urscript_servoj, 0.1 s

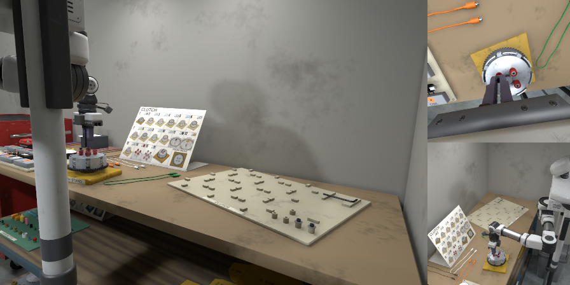R joints -102 94 91 120 87 87 165, 553 280 125, 0 0 -100, -5 -100 0, 8. Torso joints 680. Base. Camera -174 -592 299, 90 42 -14, 43 -90 4
servoj([-1.7757, 1.6377, 1.5896, 2.0967, 1.5236, 1.5239, 2.8772])
rq_move(237)
set_torso([0.680])
set_base([0.000, 0.000, 0.0000])

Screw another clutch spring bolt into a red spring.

servoj([-1.7742, 1.6370, 1.5893, 2.0984, 1.5212, 1.5238, 2.8888])
rq_move(203)
set_base([0.000, 0.000, 0.0002])
